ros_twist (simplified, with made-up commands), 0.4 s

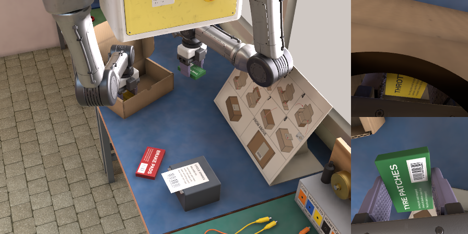R 294 -185 972, 0 0 -100, 41 -91 0, 52. L 341 49 878, 0 0 -100, 41 -91 0, 53. Base. Camera -941 333 1916, 71 -26 -66, -35 -94 0

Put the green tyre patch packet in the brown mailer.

right_twist: {linear: {x: 0.000, y: 0.000, z: 0.000}, angular: {x: 0.00, y: 0.00, z: 0.00}}
right_gripper: {position: 0.050}
left_twist: {linear: {x: 0.000, y: 0.000, z: 0.000}, angular: {x: 0.00, y: 0.00, z: 0.00}}
left_gripper: {position: 0.076}
cmd_vel: {linear: {x: 0.000, y: 0.000}, angular: {z: 0.000}}
